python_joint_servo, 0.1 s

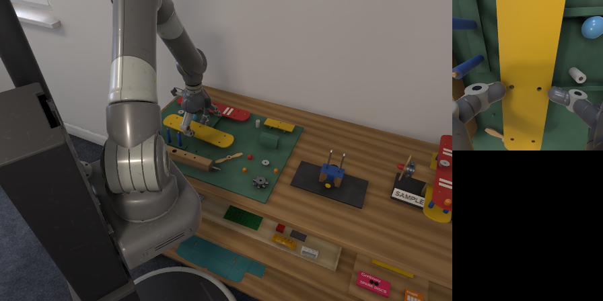R joints -61 45 -15 103 9 39 -1, 412 415 820, 0 0 -100, 90 43 0, 56, tips 0 -42 165, 30 112 168, 0 38 163, -30 109 169. Torso joints 773. Base. Camera -50 -518 1636, 40 63 -67, 84 -55 -2
arm.servo_j([-1.068, 0.793, -0.255, 1.800, 0.159, 0.683, -0.017])
arm.gripper.move(0.056)
arm.move_thumb(0.000, -0.042, 0.165)
arm.move_index(0.030, 0.112, 0.168)
arm.move_middle(0.000, 0.038, 0.163)
arm.move_ring(-0.030, 0.109, 0.169)
torso.move(0.773)
base.move(0.000, 0.000, 0.000)

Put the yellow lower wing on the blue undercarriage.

arm.servo_j([-1.071, 0.789, -0.258, 1.798, 0.153, 0.694, -0.017])
arm.gripper.move(0.041)
arm.move_thumb(0.000, -0.033, 0.162)
arm.move_index(0.030, 0.106, 0.172)
arm.move_middle(0.000, 0.027, 0.160)
arm.move_ring(-0.030, 0.101, 0.174)
